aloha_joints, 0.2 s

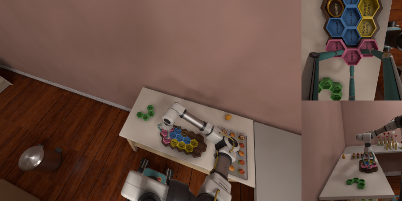R joints 66 23 -77 105 -112 99 107, 409 26 67, 0 0 -100, -87 50 0, 57, tips 0 -35 198, 31 20 199, -28 17 199. Torso joints 377. Base. Camera 62 19 1087, 48 18 -86, 35 -94 0
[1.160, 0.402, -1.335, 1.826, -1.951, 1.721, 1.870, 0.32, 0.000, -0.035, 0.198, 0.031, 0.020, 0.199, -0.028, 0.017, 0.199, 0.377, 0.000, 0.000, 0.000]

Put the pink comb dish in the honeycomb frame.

[1.161, 0.398, -1.334, 1.813, -1.943, 1.723, 1.861, 0.24, 0.000, -0.008, 0.192, -0.003, -0.002, 0.187, 0.007, -0.004, 0.186, 0.377, 0.000, 0.000, 0.000]
